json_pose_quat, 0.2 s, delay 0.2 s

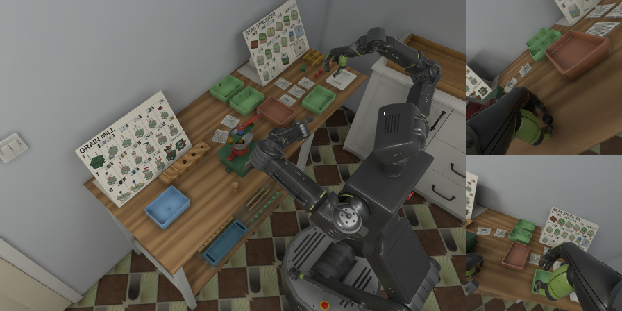R 435 -310 319, 4 26 -97, 98 -17 -1, 26, tips 15 26 124, 24 67 125, 6 67 125, -10 40 66, -22 39 60. L 487 -64 15, 0 0 -100, -100 -1 0, 15, tips 15 -26 124, 15 -69 125, 7 -43 75, -10 -40 66, -21 -39 60. Base. Camera -39 780 1287, 41 -42 -81, -73 -68 -1
{"right": {"position": [0.435, -0.310, 0.319], "rotation": [0.088, -0.760, -0.637, -0.097], "gripper": 0.026, "thumb": [0.015, 0.026, 0.124], "index": [0.024, 0.067, 0.125], "middle": [0.006, 0.067, 0.125], "ring": [-0.010, 0.040, 0.066], "little": [-0.022, 0.039, 0.060]}, "left": {"position": [0.487, -0.064, 0.015], "rotation": [0.000, 0.712, -0.702, 0.000], "gripper": 0.015, "thumb": [0.015, -0.026, 0.124], "index": [0.015, -0.069, 0.125], "middle": [0.007, -0.043, 0.075], "ring": [-0.010, -0.040, 0.066], "little": [-0.021, -0.039, 0.060]}, "base": [0.000, 0.000, 0.000]}

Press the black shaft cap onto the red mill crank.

{"right": {"position": [0.435, -0.310, 0.318], "middle": [0.007, 0.067, 0.125], "little": [-0.021, 0.039, 0.060]}, "left": {"position": [0.486, -0.064, 0.014], "rotation": [0.000, 0.712, -0.703, -0.001], "gripper": 0.006, "thumb": [0.015, -0.032, 0.124], "index": [0.015, -0.063, 0.125], "ring": [-0.010, -0.040, 0.067]}}
